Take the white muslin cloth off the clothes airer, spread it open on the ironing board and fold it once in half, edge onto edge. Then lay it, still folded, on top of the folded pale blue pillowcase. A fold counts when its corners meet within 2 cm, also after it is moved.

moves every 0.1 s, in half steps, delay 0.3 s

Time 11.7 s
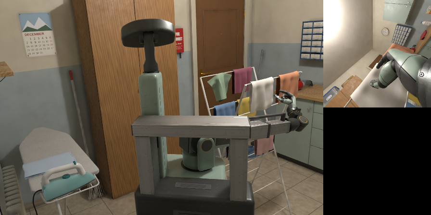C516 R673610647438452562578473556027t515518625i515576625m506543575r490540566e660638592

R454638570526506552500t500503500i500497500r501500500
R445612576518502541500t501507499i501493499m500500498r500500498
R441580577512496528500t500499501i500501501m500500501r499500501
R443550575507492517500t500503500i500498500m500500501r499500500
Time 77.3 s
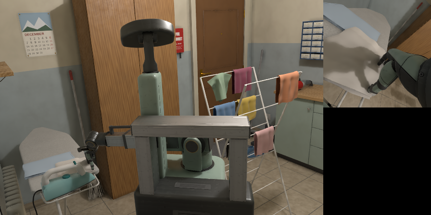C516 R378690611500600500450500587047t515504625i515587626m506543573r490540564e419637581

Rt500507499i500493499m500500497r500500497
Rt500504500i500497500m500500497r500501497
Rt500503500m500500497
R501498502m500501499r500501499
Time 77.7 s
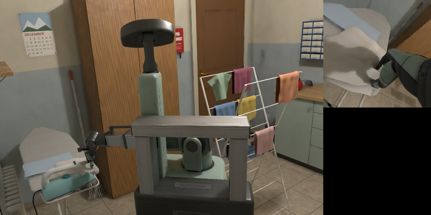C516 R378690611500600500450500587021t515521624i516569625m506543569r490540561e419637581

R501488502t500502500m500500501r500500501
R501474502i499500500m500500503r500500503
R503456501m500500503
R502442503t500500501i500501500m500500502r500500503
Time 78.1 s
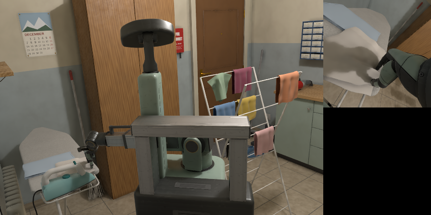C516 R378690611500600500450500587020t515522624i516568625m506544566r490541559e419637581

R498432511t500494501i500506501m500500502r500499502
R489430522t500498500i500503501m500499503r500499503
R480430538t500496499i500506500m500499504r500499504
R471436549t500501500i500501500m500500504
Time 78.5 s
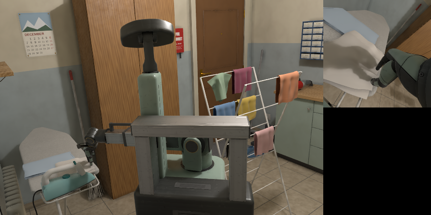C516 R378684611500600500450500587019t515522625i515569625m506544569r490541562e419633580

R469444555t500497500i500504500
R472454548t500494500i500506500
R481470532t500491500i500509500
R492482517t500489500i500511500
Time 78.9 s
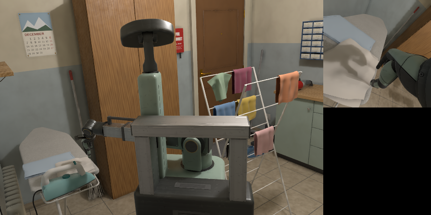C516 R375673617500600500450500587025t515519624i515574625m506543574r490540566e416624585

Rt500491500i500509500
R502496503
hold
hold
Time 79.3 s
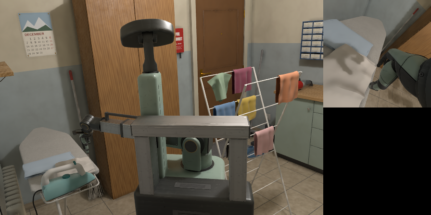C516 R371669622500600500450500587040t515509625i515585626m506543574r490540566e412619590

R509500506501486509500t500501500
R517502510504472517500t500502500i500499500
R526504514505456525500t500503500i500498500
R530504516507448532500t500508500i500492500m500500498r500500498
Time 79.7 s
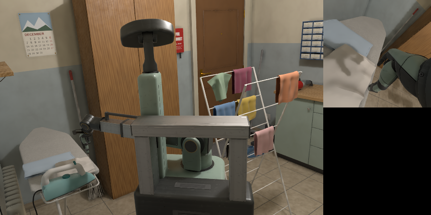C516 R371669622500600500450500587046t515505624i515588625m506543574r490540566e412619590

R532504519508442533500t500502500i500498500m499500500r500501500
R533504521508440536500t500503500i500497500r500501500
R535504522508440536500t500504500i500495500r500500501
R535504522509440538500t500499500i500499500
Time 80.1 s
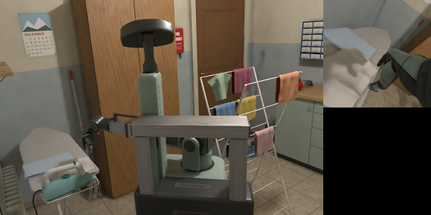C516 R374670623487599501432490573038t515510624i515584626m506543573r490540565e423622593

R532506522510442537500t500499500i500499500m501500500
R528508520510442537500t500506499i500494499m501500499r500500499
R522510519509440538500t500501500i500499500m501500500r500500499
R518512516509440538500t500503500i500498500r500499500
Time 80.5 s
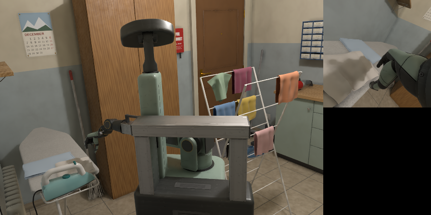C516 R378671626469595498415473546035t515512625i515581626m505543574r490540566e438629602

R515514514509438538500t500503500i500496500r500499500
R510516510509440538500t500501500i500499500r500500501
R506518508509440538500t500502500i500498500
R501524504509440538500t501508499i501492499m500500498r500501498
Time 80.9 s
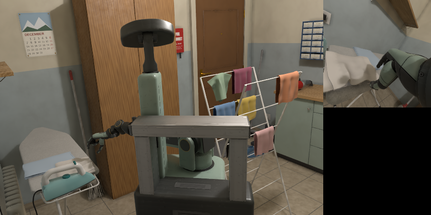C516 R381673628454588489412455516032t515514624i515579625m507543574r490540566e447637615

R494528502508438536500t500500501i500499500m499500500r500501500
R488534496506440534500t500506499i500494499m500500499r500500499
R480536492506448530500t499498500i499504500m500500501r500500501
R477536487506460523500
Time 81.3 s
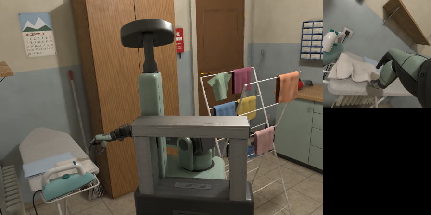C516 R381676629443578477422439486023t516520624i516572625m507543573r490540565e448648629

R472532483
R473526482502488506500
R479516487
R490508492
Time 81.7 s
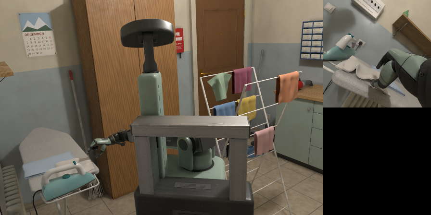C516 R378682627439570463439429465025t515519624i515575625m506543574r490541566e441659640

hold
hold
hold
R495502496
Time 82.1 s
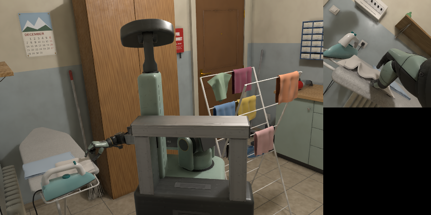C516 R374684625439569461442428462026t515519624i515575625m506543574r490541566e436663641

R489504491
R481504486
R478500486
R478498489
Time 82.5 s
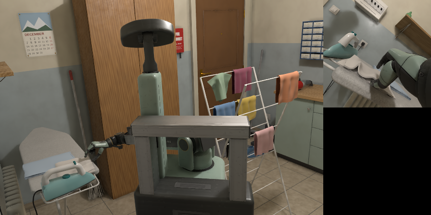C516 R374685624439570461442428462026t515519624i515575625m506543574r490541566e436663640

R477496491
R479498502
R482498512
R485498520
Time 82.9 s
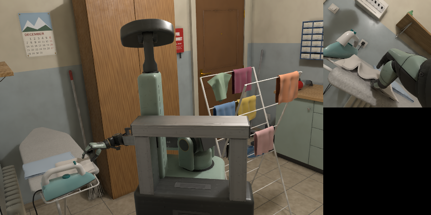C516 R370685622439570461441428462026t515519624i515575625m506543574r490541566e433663639

R487496523
R488496525
R488496525
hold
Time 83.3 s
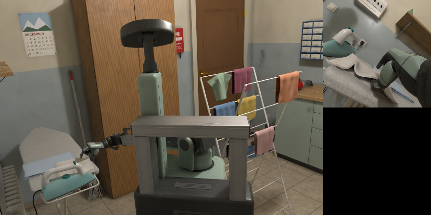C516 R367685624439570461441428462026t515519624i515575625m506543574r490541566e430664640

hold
hold
R501498502
hold
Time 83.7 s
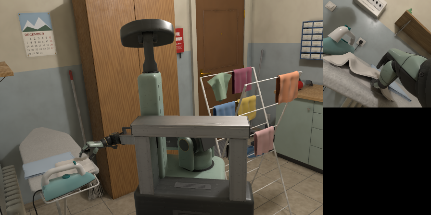C516 R365685627439570461441428462026t515519624i515575625m506543574r490541566e427663643

hold
R497498509
R494498519
R489496527
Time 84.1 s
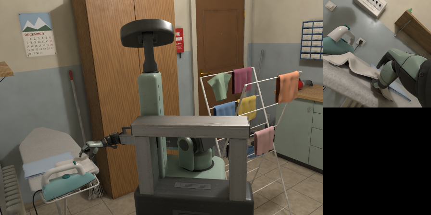C516 R365685627439570461441428462026t515519624i515575625m506543574r490541566e427663643

R488496528
R486496529
R486498529
R487498531
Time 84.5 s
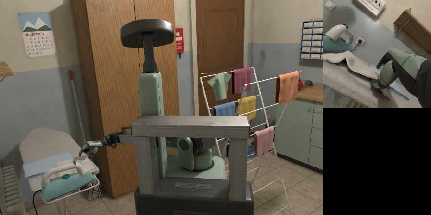C516 R364685630439570461441428462026t515519624i515575625m506543574r490541566e426664645

R488498528
R492498520
hold
hold
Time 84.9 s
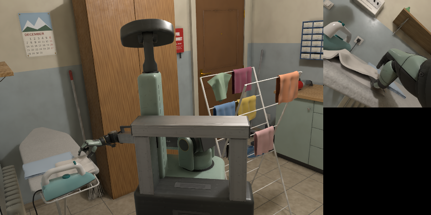C516 R361685634439570461441428462026t515519624i515575625m506543574r490541566e423664650

hold
hold
R513498508
R522498514
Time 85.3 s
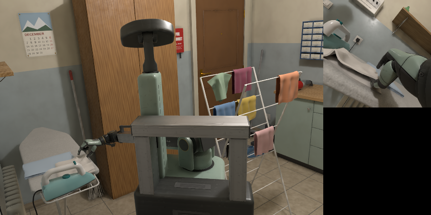C516 R360685636439570461441428462026t515519624i515575625m506543574r490541566e422664652

R533498521
R540500519
R549500505
R556500486
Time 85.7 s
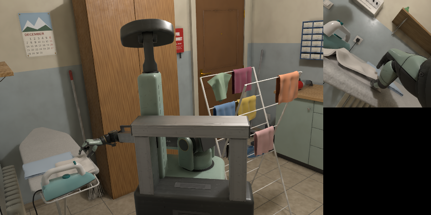C516 R362685637439570461442428462026t515519624i515575625m506543574r490541566e423664653

R562498456
R565498429
R566498409
R565498400
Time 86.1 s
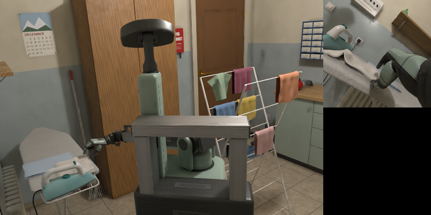C516 R369685638439569461442428462026t515519624i515575625m506543574r490541566e429664654

R556496408
R542496423
R517496440
R498496455
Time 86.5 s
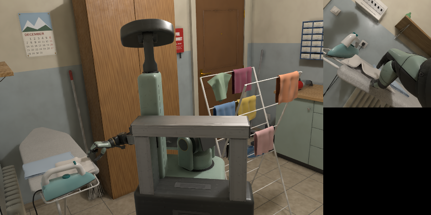C516 R379686624439570462441428463026t515519624i515575625m506543574r490541566e439664641

R490496471
hold
hold
hold
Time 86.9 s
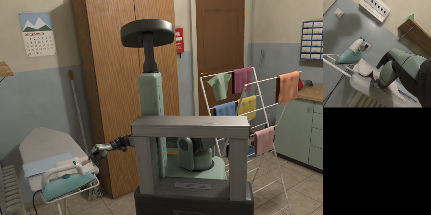C516 R382685614439570462441428462026t515519624i515575625m506543574r490541566e444663631

hold
R494498492
R489498483
R480498477
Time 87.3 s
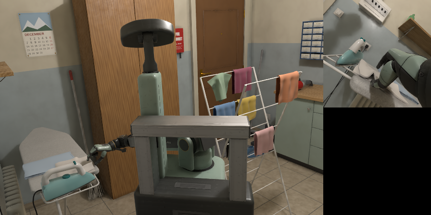C516 R381685613439570461441428462026t515519624i515575625m506543574r490541566e443663629

R477498477
R477498477
R480498477
R490498475
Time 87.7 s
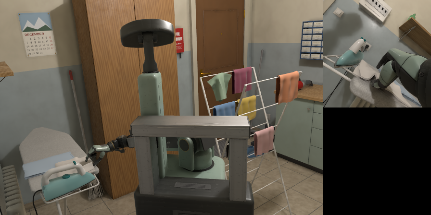C516 R379685611439570461441428462026t515519624i515575625m506543574r490541566e442663628

R502498474
R511496473
R515496473
R516498474
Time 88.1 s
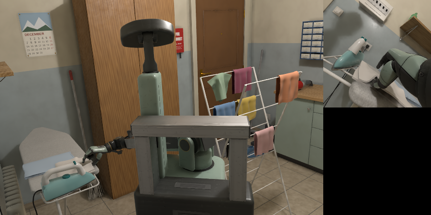C516 R376685607439570461441428462026t515519624i515575625m506543574r490541566e439663624

R515498475
R512498482
hold
hold
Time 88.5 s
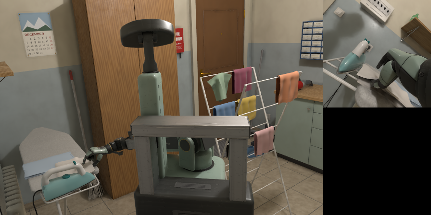C516 R378685602439570461441428462026t515519624i515575625m506543574r490541566e440662620

hold
hold
R512498507
R521498513
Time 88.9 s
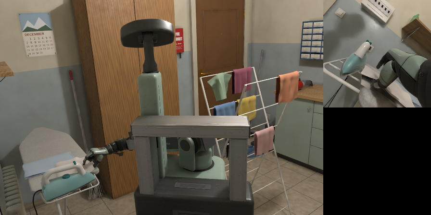C516 R379685601439570461441428462026t515519624i515575625m506543574r490541566e442662618

R528498520
R532498522
R535498527
R537494530t500499500
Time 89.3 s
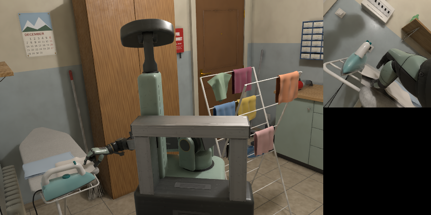C516 R380685602439570461441428462026t515519624i515575625m506543574r490541566e443662619

R533482534504502495500
R526464535508506487500t500498500i500502500
R513436540518512476500t500497500i500503500
R499414542525516466500
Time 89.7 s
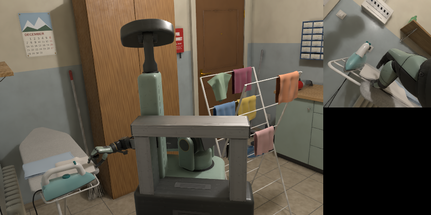C516 R385685606439570461441428462026t515518624i515575625m506543574r490541566e447662622

R475400541532520459500t500496500i500503500
R449398539536522454500t500498500
R420402535538526450500t500496500i500504500
R398408531540526449500t500499500i500501500
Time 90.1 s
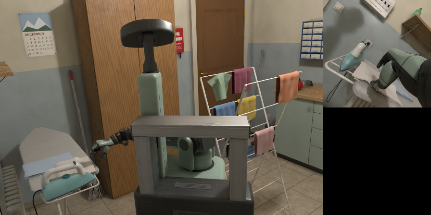C516 R387676612448580472430441460030t515516624i515578625m506543574r490541566e449650624

R384414528541528450500t500496500i500504500
R384420526538526452500t500499500i500501500
R401432522532522461500t500497500i500503500
R426448516526516470500
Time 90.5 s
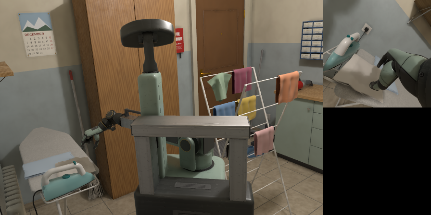C516 R375662618471595495413471461035t514513624i515581625m506543574r490541566e436625620

R456468510516510482500
R479482505
hold
hold
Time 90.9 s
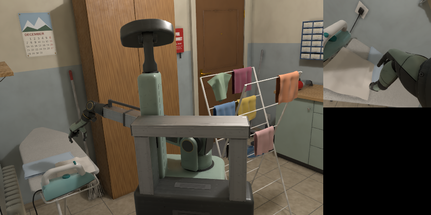C516 R361653622492599514405497468039t514510624i515584625m506543574r490541566e413607615

hold
hold
R484514498
R464530493499498498500
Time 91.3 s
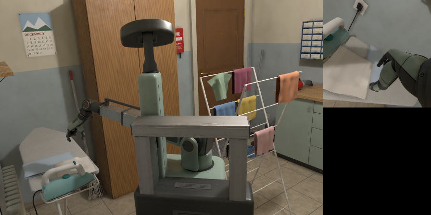C516 R359651622495598517405500470039t514510624i515584625m506543574r490541566e408604613

R435552486499496496500
R414568481498494494500
R399582477500494493500
R395586474499492491500
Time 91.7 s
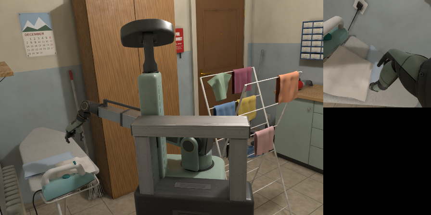C516 R356654622495599517405501469039t514509624i515584625m506543574r490541566e406606613

R404580476
R419568480499494496500
R441558487
R457548490499496498500
